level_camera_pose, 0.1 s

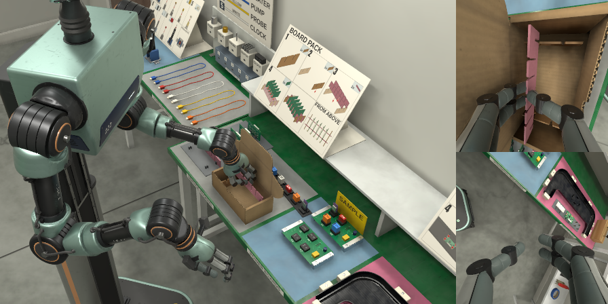R -23 1050 732, 49 87 2, 83 -46 -31, 20, tips 0 -19 145, 12 18 146, -12 18 146. L 58 1261 1255, 32 93 20, -79 38 -49, 0, tips 0 1 142, 12 -13 148, -12 -13 147. Base. Camera 1341, 0 67 75, 100 0 0
R494763433549587502583454469020t500500500i500500500m500500500 L514815564532593520421538451000t500500500i500500500m500500500 B500500500

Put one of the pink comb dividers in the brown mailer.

L514815564533592519422538451000t500490495i500509497m500510496
